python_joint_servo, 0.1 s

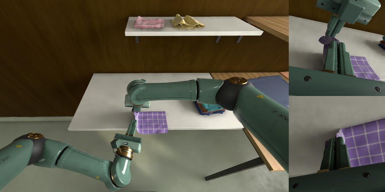R joints 84 7 -100 85 79 -83 -68, 524 41 850, 37 9 -92, 0 -100 -9, 2. L joints 53 26 -114 112 -20 -113 -33, 421 49 866, 98 -21 0, -21 -98 4, 3. Torso joints 312. Base. Head 0 48. Camera 155 0 1346, 67 0 -74, 0 -100 0
right.servo_j([1.470, 0.115, -1.744, 1.478, 1.376, -1.447, -1.189])
right.gripper.move(0.002)
left.servo_j([0.925, 0.457, -1.991, 1.946, -0.343, -1.966, -0.582])
left.gripper.move(0.003)
torso.move(0.312)
base.move(0.000, 0.000, 0.000)
head.move(0.002, 0.836)

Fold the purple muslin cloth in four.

right.servo_j([1.470, 0.192, -1.727, 1.553, 1.355, -1.410, -1.196])
right.gripper.move(0.000)
left.servo_j([0.933, 0.408, -1.987, 1.937, -0.301, -1.996, -0.684])
left.gripper.move(0.000)
